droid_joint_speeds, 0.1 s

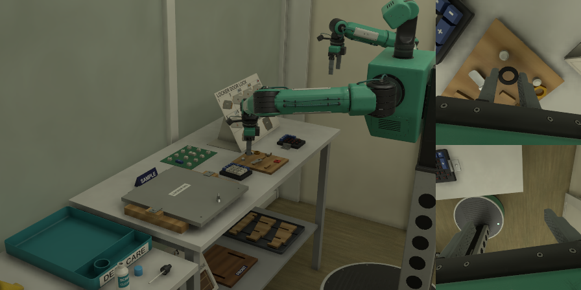R joints 96 82 -78 121 -80 105 -140, 434 -430 1187, 0 1 -100, 0 -100 -1, 110. L joints 86 24 -109 82 -91 69 -96, 643 107 914, 1 1 -100, 42 -91 0, 31. Torso joints 723. Base. Camera -286 2186 1887, 43 -82 -38, -89 -46 0

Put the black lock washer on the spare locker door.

[0.00, 0.00, 0.00, 0.00, 0.00, 0.00, 0.00, 0.00, 0.03, 0.02, 0.02, 0.04, 0.02, 0.03, 0.01, 0.75, 0.000, 0.000, 0.000, 0.00]
